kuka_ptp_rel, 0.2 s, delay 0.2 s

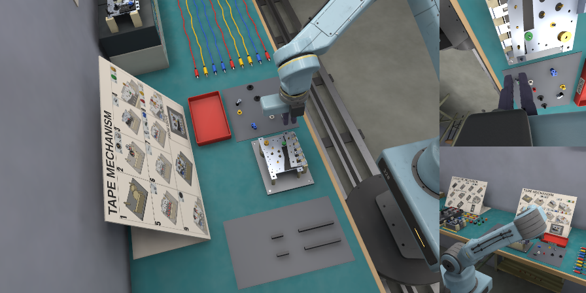R joints -96 -54 -96 120 -78 79 -83, 423 -194 77, 0 7 -100, 100 -4 0, 10. Torso joints 381. Camera 622 276 791, 0 -52 -85, -97 19 -12

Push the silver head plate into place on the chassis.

PTP_REL {A1 -4.13, A2 1.63, A3 0.02, A4 1.24, A5 0.07, A6 -0.76, A7 6.87}
